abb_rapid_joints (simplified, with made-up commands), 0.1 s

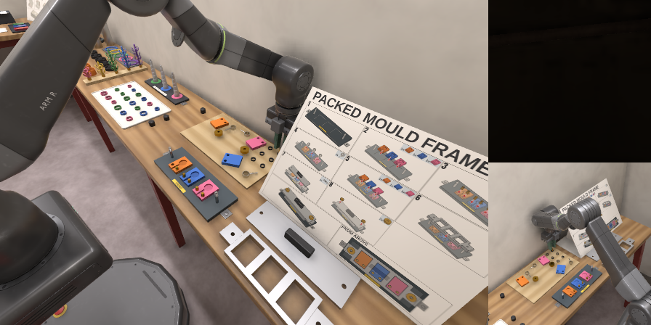R joints 16 62 53 0 65 -7, 683 -242 42, 0 0 -100, -14 -99 0, 19. Torso joints 436. Camera 193 -479 482, 57 44 -69, 63 -78 2
MoveAbsJ [15.6,62.0,52.7,0.1,65.2,-7.4], v10, fine, tool0;
g_MoveTo 18.6;
Set_torso [436.5];

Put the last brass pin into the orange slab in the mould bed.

MoveAbsJ [15.6,62.6,52.8,0.1,64.4,-7.4], v80, fine, tool0;
